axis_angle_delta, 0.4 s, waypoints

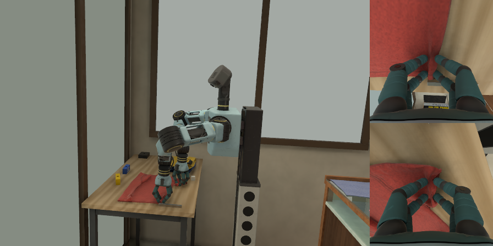R 277 -79 816, 3 -2 -100, -80 59 -3, 9, tips 19 -14 131, 19 12 131, -19 12 132, -19 -14 131. L 344 173 816, 4 0 -100, -100 0 -4, 12, tips 19 14 131, 19 -14 131, -19 -15 131, -19 11 131. Base. Camera 110 1561 1450, 9 -98 -16, -99 -10 4

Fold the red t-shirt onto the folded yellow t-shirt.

right position: 0.4 -0.3 -0.2; rotation: -0.76 -0.65 0.01 1.5; gripper: 0.0; thumb: 0.0 0.8 0.0; index: 0.0 -0.9 0.0; middle: 0.0 -0.9 0.0; ring: 0.0 0.8 0.0
left position: 0.5 0.0 -0.2; rotation: -0.03 -1.00 0.01 1.6; gripper: 0.0; thumb: 0.0 -0.6 0.0; index: 0.0 0.7 0.0; middle: 0.0 0.6 0.0; ring: 0.0 -0.8 -0.1
base: 0.0 0.0 0.0
